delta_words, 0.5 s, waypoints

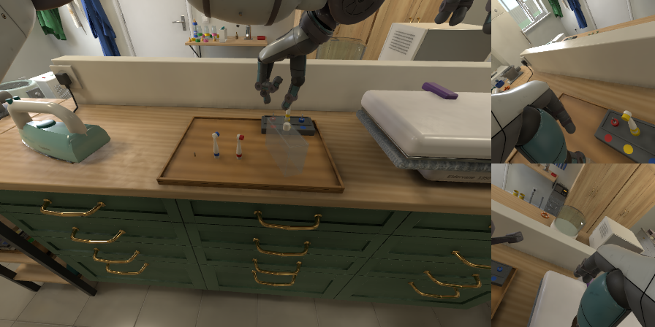R 349 22 383, 0 100 0, 31 0 95, 119, tips 21 -14 152, 30 130 154, 6 130 155. L 79 200 491, -1 100 3, 80 3 -59, 18, tips 21 -31 153, 23 -86 155, 8 -55 93. Camera 343, 0 65 76, 100 0 0

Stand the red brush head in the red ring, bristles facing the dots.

R left 1 away 1 tipaway 0 L left 85 down 17 near 94 tipnear 1 ccw 19 tipright 1 close 3t500498500i500504500m500501499
